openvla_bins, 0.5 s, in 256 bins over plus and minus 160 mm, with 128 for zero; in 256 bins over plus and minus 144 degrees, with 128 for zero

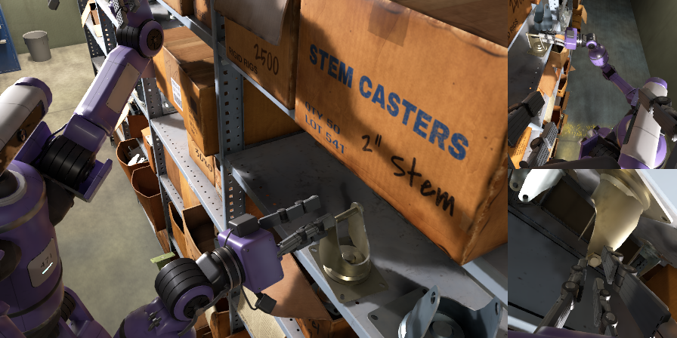R 107 88 747, 84 -34 43, -48 -9 87, 16. L -291 -286 817, 31 93 -21, -73 9 -68, 128. Camera 643, 0 -80 -60

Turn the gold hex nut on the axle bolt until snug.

134 134 121 173 110 152 27 128 128 128 128 128 128 255
